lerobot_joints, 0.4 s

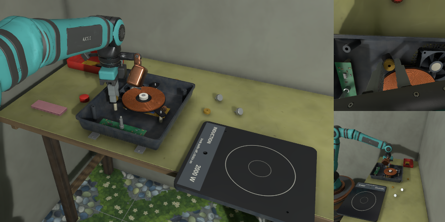R joints -31 12 95 0 72 83, 671 367 56, 1 0 -100, 79 62 1, 22. Base. Camera 175 -365 639, 57 56 -59, 71 -70 1
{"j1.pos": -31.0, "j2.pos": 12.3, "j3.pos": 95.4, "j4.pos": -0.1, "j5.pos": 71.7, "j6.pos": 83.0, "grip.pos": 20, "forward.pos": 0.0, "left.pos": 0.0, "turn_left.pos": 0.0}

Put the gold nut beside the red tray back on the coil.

{"j1.pos": -31.0, "j2.pos": 12.4, "j3.pos": 95.3, "j4.pos": -0.2, "j5.pos": 71.8, "j6.pos": 118.0, "grip.pos": 34, "forward.pos": 0.0, "left.pos": 0.0, "turn_left.pos": 0.0}
